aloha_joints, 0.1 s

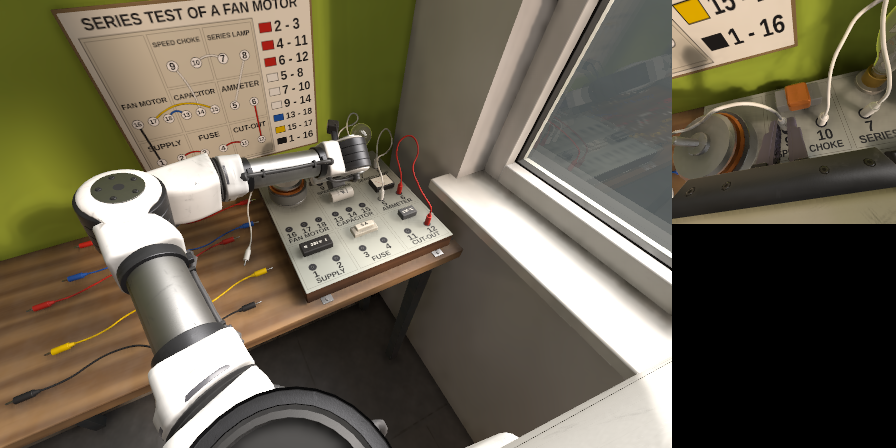R joints -25 97 99 105 -49 -78 -93, 838 -211 75, 70 6 -71, 8 -100 0, 11. Torso joints 576. Base. Camera 244 -28 567, 63 -24 -74, -35 -94 0
[-0.431, 1.701, 1.732, 1.831, -0.856, -1.362, -1.626, 0.10, 0.576, 0.000, 0.000, 0.000]

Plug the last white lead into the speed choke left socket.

[-0.427, 1.697, 1.749, 1.829, -0.848, -1.352, -1.638, 0.00, 0.577, 0.000, 0.000, 0.000]
